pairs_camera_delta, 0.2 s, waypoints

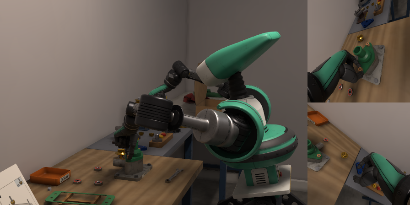R 11 47 1893, 0 99 16, -95 -5 30, 14, tips 15 26 124, 15 67 125, 6 44 74, -10 40 66, -21 39 60. L -95 202 1665, -3 99 16, 40 16 -90, 4, tips 15 -33 123, 16 -61 125, 7 -44 65, -9 -41 57, -22 -41 52. Base. Camera 575, 1 -99 -17

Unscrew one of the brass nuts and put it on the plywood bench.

R: position x=+0 y=+0 z=+0 grip=+1 thumb thumb_x=+0 thumb_y=+0 thumb_z=+0 index index_x=+0 index_y=+0 index_z=+0 middle middle_x=+0 middle_y=+0 middle_z=-1 ring ring_x=+0 ring_y=+0 ring_z=+0 little little_x=+0 little_y=+0 little_z=+0 | L: position x=+0 y=-1 z=+0 rotation rx=+0.5 ry=+9.9 rz=+1.3 grip=-2 thumb thumb_x=+1 thumb_y=+0 thumb_z=+1 index index_x=+0 index_y=+3 index_z=-1 middle middle_x=+0 middle_y=+0 middle_z=+0 ring ring_x=+0 ring_y=+1 ring_z=+0 little little_x=+0 little_y=+0 little_z=+0 | base forward=+0 left=+0 turn_left=+0.0
